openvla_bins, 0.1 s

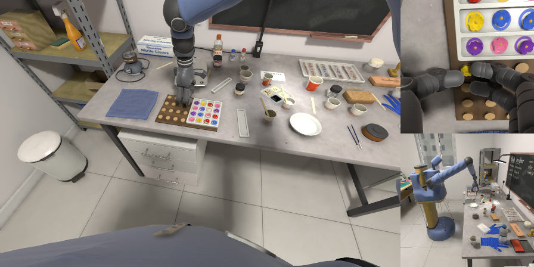R -56 -159 757, 0 59 81, -29 77 -56, 7, tips 0 -16 158, 15 14 159, -15 14 159. Base. Head 11 53. Camera 527, 0 -60 -80

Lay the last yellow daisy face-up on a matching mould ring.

128 128 128 128 128 128 10 128 128 128 128 127 128 128 128 128 128 128 128 128 128
